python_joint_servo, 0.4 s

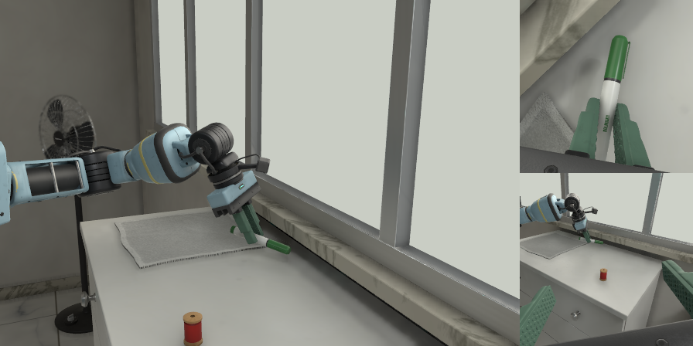R joints 67 18 -3 134 -92 80 -21, 404 -82 247, 21 97 -10, 94 -18 29, 110. L joints 22 82 21 101 -106 86 -5, 463 599 58, 39 13 -91, -16 -96 -21, 16. Torso joints 413. Camera 794 -260 401, -34 91 -22, 94 35 1
right.servo_j([1.168, 0.321, -0.048, 2.333, -1.598, 1.398, -0.367])
right.gripper.move(0.110)
left.servo_j([0.390, 1.427, 0.358, 1.757, -1.851, 1.500, -0.089])
left.gripper.move(0.016)
torso.move(0.413)

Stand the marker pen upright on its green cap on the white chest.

left.servo_j([0.362, 1.652, 0.260, 1.774, -1.754, 1.473, -0.229])
left.gripper.move(0.010)
